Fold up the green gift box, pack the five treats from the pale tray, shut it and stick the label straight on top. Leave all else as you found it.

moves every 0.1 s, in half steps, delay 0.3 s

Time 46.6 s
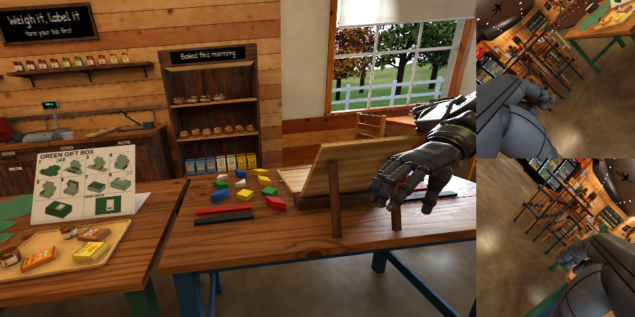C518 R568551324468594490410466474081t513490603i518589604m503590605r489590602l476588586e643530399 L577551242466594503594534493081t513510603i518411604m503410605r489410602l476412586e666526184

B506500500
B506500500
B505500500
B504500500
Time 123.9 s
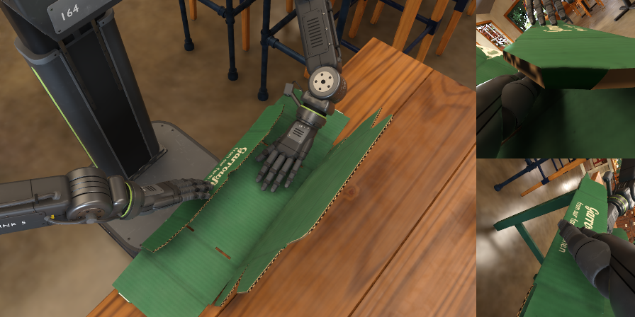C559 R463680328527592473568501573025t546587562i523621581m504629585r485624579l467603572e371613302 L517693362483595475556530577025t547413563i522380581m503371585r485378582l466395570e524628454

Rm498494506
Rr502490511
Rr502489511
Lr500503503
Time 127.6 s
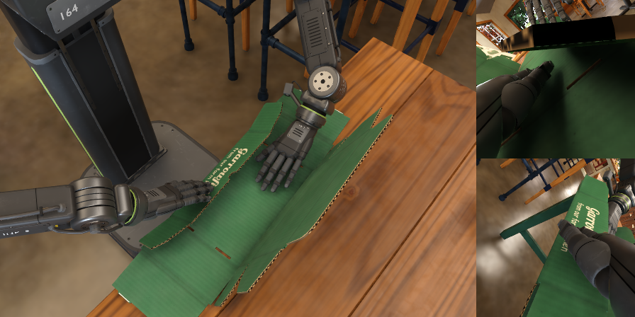C559 R463681327522595480568500574026t546587562i523621581m503630584r486625578l467603571e373612302 L516693362483595475555530577025t547413563i522380582m503371585r485378582l466395570e524628454

Rm500494507r498483516 Lm505521516r500501502
hold
Rm500494507r498481516l499500499 Li502504504r500501501
Rr498481517l499500500 Lr500503503
Rr498480517 Lm505522517
Rr498481516l500499501 Lr500501501
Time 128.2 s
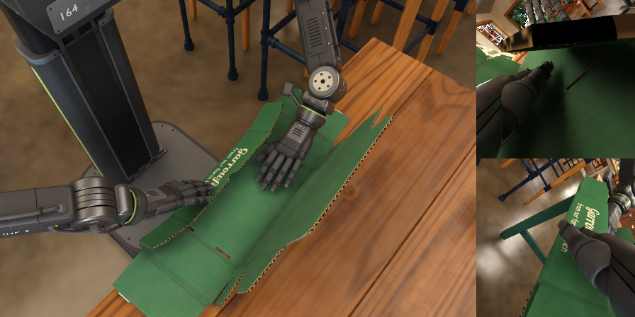C559 R463681327522595480567500574025t546587562i523621581m503630584r486624579l467604571e373612302 L516693362483595475555530578025t547413563i522380582m503371585r485378582l466395570e524628454

Rm501495506r498481517l500498502 Lr500502501
hold
Rr498481517l500500501
Rm501494506r498479517 Lm505522518r500501501
Lr500500501
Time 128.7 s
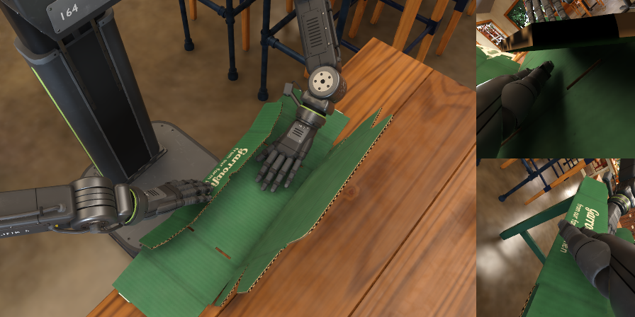C559 R463681327522595480567500574025t546587562i523621581m503629585r486623580l466603571e373612301 L516693362483595475555530578025t547413563i522380581m503371585r485378582l466395570e524628454

Rr498479518l500500499
Rm500495504r498479517l500500499 Lr501501502
Rm500494505 Lr501502503
Rr498478518l500500501
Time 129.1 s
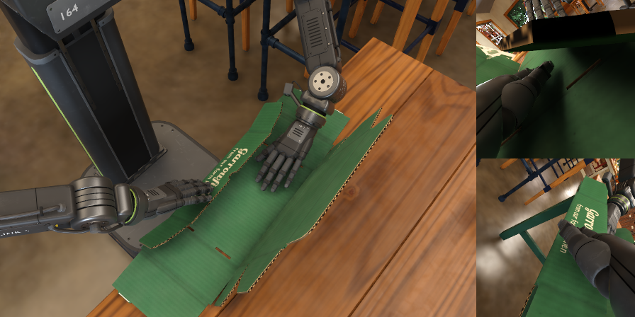C559 R463681328523595480567500574025t546587562i523621581m504629586r486623581l466603572e373612301 L516693362483595475555530578025t547413563i522380581m503371585r485378581l466395570e524628454

Rl500500501
Rm500496505 Lr500504504
Rl500500499
Rm500495505r498477518 Lr500503503
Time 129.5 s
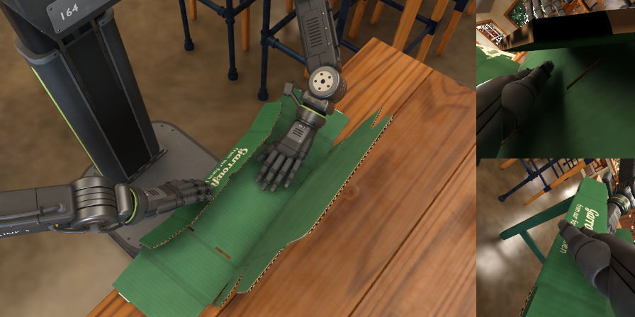C559 R463681328523595480567500574024t546587562i523621581m504628586r486623581l466604571e373612301 L516693362483595475555530578025t547413563i523380581m503371585r485378582l466395570e524628454

Rl500499500 Lr500501501
Rr498477519l500501499
Rm500494506
Lr500502502
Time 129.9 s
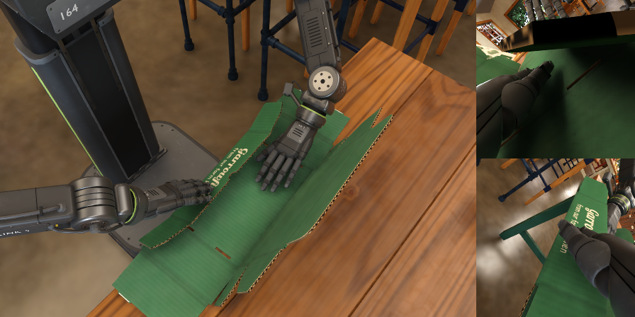C559 R463681328523595480567500574024t546587562i523621581m504628586r485623581l466603572e373612301 L516693362483595475555530578025t547413563i523380582m503371586r485378582l466395570e524628454

Rl500501498 Li501503504
hold
hold
R497522495495508512500l500501499 L499518504510506495500i502503503m506523518
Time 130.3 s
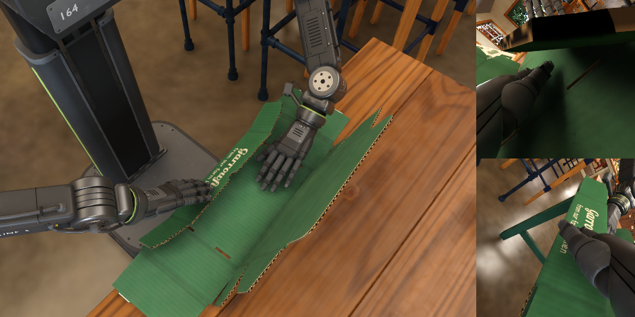C559 R463681328523595480567500574024t546587562i523621581m504628586r485622581l466604571e373612301 L516693362483595475555530578025t547413563i523380581m503371585r485378582l466395570e524628454

R496522499495510512500m500495506l500501499 L499518502510508495500i502504504
R493522502495512515500r498477518 L499518502510510495500i502503503
R492520503495512515500m500496504l500501498 L499520502510510495500
R492520503495512515500m501497503 L499520502508510494500i502504504
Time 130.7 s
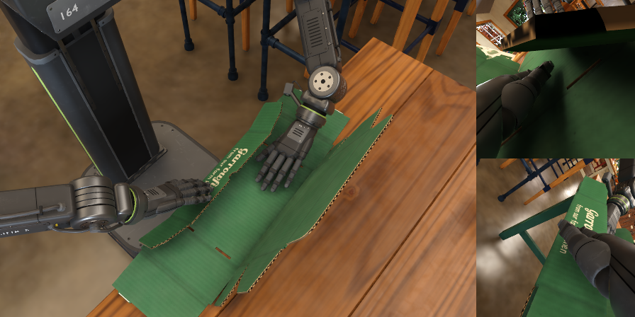C559 R463681328523595480568499574024t546587562i523621581m504627587r485622581l467603572e373612302 L517693362483595475556530577025t547413563i522379581m503371585r485378582l466395570e524628454

R492520503 L499518502508512494500
R492520503495510515500m501498502l499501499 L497518503508512494500
R490520505495510515500m501499501 L497518503510512495500
R490520505497512513500 L496518502510512495500
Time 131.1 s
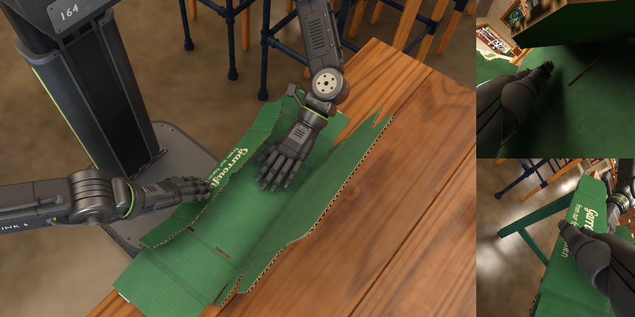C559 R462681329522595479571499571024t546587562i523621581m503627588r482621582l467603572e372613302 L517693362482595475558531575025t547413563i522380581m503371585r485378582l466395570e524628453

R489520506497512513500m501500500r503478516l500501498 L496518502511512494500
R489518506497510513500m501501500r505479516 L496518502509512492500m508523518
R489518506497510513500m500502498r507479516 L496518502509512492500r501501502
Rm500502498l500501499 Lr502501502
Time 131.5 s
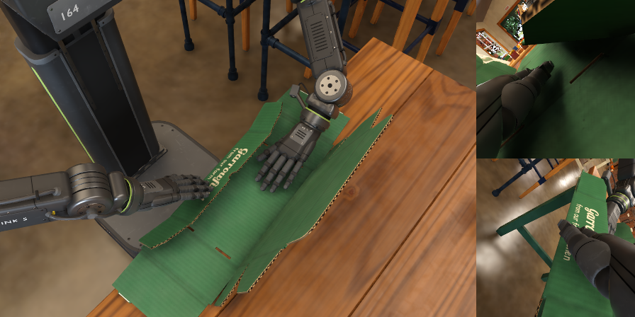C559 R461681331521595478574499567024t546587562i523621581m504626588r479621582l466604571e370613303 L517693361480595476561531573025t547413563i522380582m502371586r485379582l466395570e524628451

Rm499500499r507480516l500501499 Li502503503m509523518
Rm499500500r507481515 Lr501501501
Rl500501498
Rm500499500r508481515 Lm510523517r501502502
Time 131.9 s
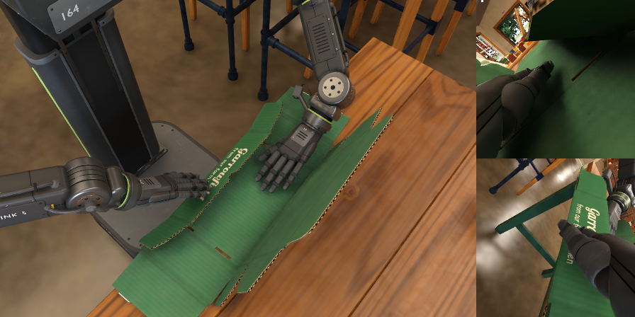C559 R460681333519596478576500565024t546587562i523621581m504627588r480620583l467603572e369615304 L518693361480595477563531571025t547413563i522380582m502371586r485378582l466395570e524628450

Rm500502498r507482514 Li501503503r501501501
Rm500503497r507482513l500501499 Lr501501500
Rm500503496r504483512
Rm500503496r503484512 Lm511523517r500500499
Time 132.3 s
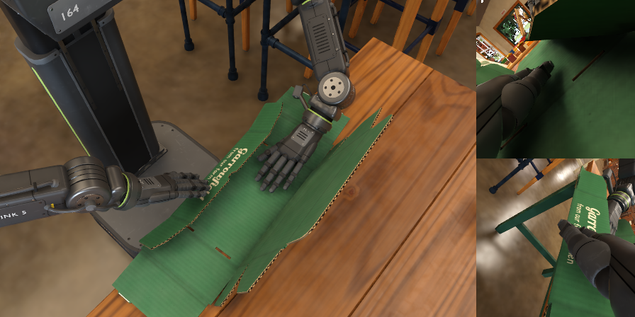C559 R460682333519596478577500564023t546587562i523621581m503626590r485619585l467603572e369615304 L518693361480595476563531571024t547413563i523380582m502372586r486379583l466395570e524628450

Rr502486511l499501499 Lr500500499
R497514497496502510500r501487511 Lm511522517r500500499
Rm500502498r501487510 Lr500500498
Rr500487511 Li500502503m512522516r500499497
Rm500502497r500488510 Lm512522516r500498496
Rr499488510 Li500502503r500498495
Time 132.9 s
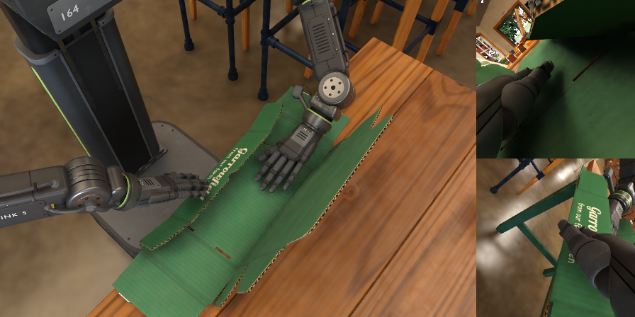C559 R460682332518596477577500564025t546587562i523621581m503628587r489619585l466604570e369615304 L518693361480595476563531571024t547413563i523380582m502372586r485379583l466395570e524628450

Rm500500499r499489510 Li500502502r500497494
R500508500m500499501r498489509 Lm512522517r500499496
R503494503 Lr500501502
R506482505r497491508 Lm513522517
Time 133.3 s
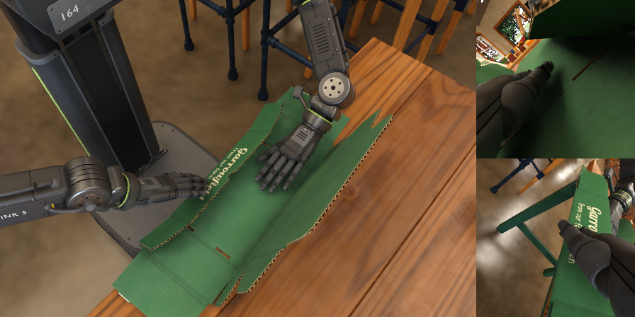C559 R460682333518596477577501564025t546587562i523621581m503630584r488619585l466604570e369615304 L518693361480595477563531571025t547413563i523379582m502371586r485377580l466395570e524628450

R508474507r497491508
R509470505498500506500r496494505 Li500502501m513522517r500501502
R507468504500498500500r495498501
R505474497502490494500r494501498 Li500501501
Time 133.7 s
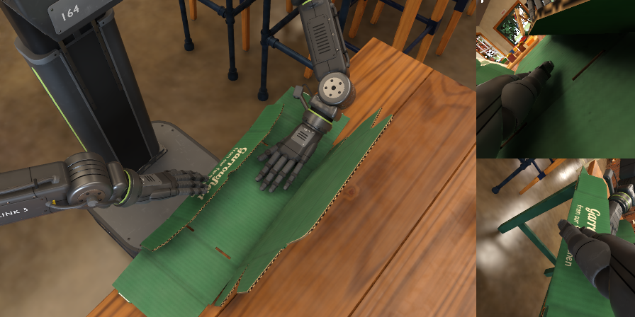C559 R460680333517596477577502564025t546587562i523621581m503629585r489615589l466604570e370615304 L518693361479595477563531571025t547413563i523380582m503371586r485377580l466395570e524628450

R501484490505482485500
R493494486507478482500r496504496 Li500502500r499500500
R484500491510484482500r497502499
R474504499512490486500r498503498 Li499501499
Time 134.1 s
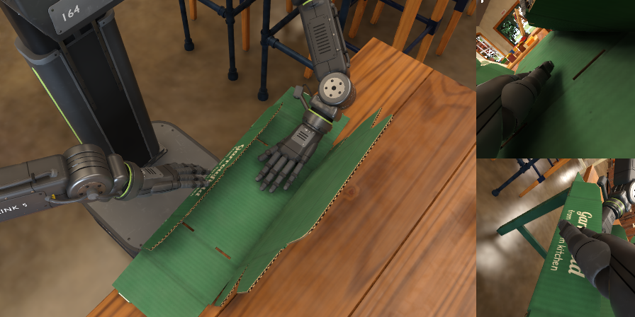C559 R462675334519596478574501567025t546587562i523621581m503629586r485612591l466604570e371613303 L518693361479595477563531571025t547413563i523380582m503371586r486378581l466395570e524628450

R468506509513498490500r499503498 Li499502500
R464506514515500495500r499504496
R463508516515502497500r500504496 Lm509523518
R461512511515500497500r500503496 Li499501502
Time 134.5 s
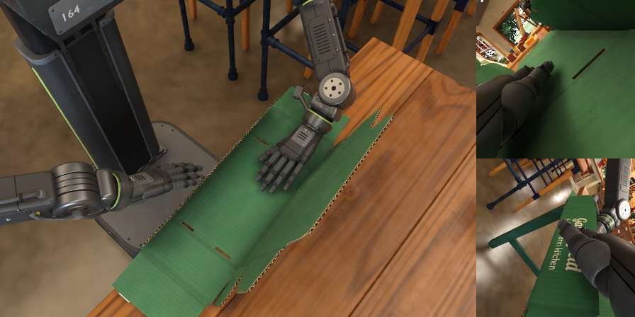C559 R459674333529594485567491574025t546587562i523621581m503629586r484617587l466604570e367609302 L518693361480595477563531571025t547413563i523380580m504371585r485377581l466395570e524628450

R460516510517500499500r500502497 Lm508523518
R456520505517500499500r501501499 Li499502503
R456522502518500500500 Lr500501501
R453526494518500500500l501499501 Lm507524518
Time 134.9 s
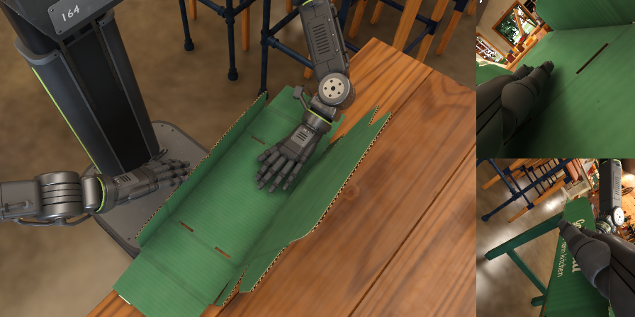C559 R453676335532595493567483572025t546587562i523621581m503629586r484621583l466604570e362606303 L517693361480595477564531571025t547413563i523380579m508370585r485377580l466395570e524628450

R449528485520500501500 Li500502503m506524518r500502501
R447530478520500501500r500499501l501500500 Li500501503r500503502
R445528471518500500500r500501499l501499501 Li499502504m505524518r500503502
R445524463514500499500r500500499 Lr500501501
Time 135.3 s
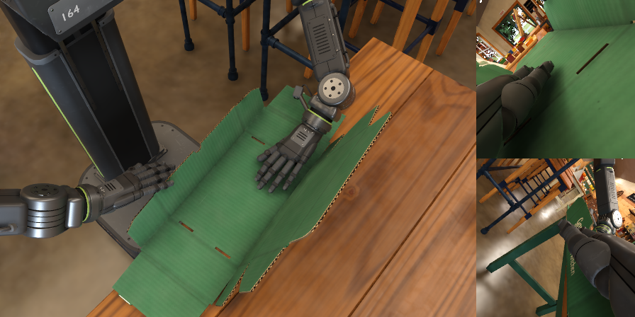C559 R446680336531595504567475570025t546587562i523621581m503629586r485622582l466604570e357604305 L517693361479595477564531571025t547413563i522380580m507371585r485377581l466395570e524628450

R444520452508500499500l501498502 Lm505524518r500499500
R445514442506500500500r500499500 Li500502503m504523518
R446510437 Lr500502503
R456508447 Lm503523518r500501502
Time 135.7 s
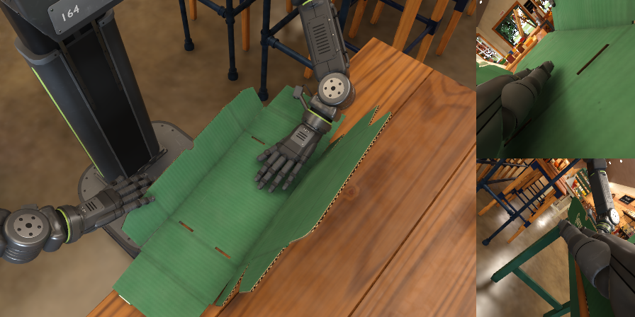C559 R437684331531594513567469567025t546587562i523621581m503629586r485622582l467603571e353604307 L517693361479595477564531570025t547413563i522379581m507371585r485378581l466395570e524628450

R472504465r499501500l501498502 Li500505505
Li500503502r500501501
Rr499500501l501498502 Li500504504m503524519r501503503
Rr499500500l501498502 Li501502502m502524519r501502502
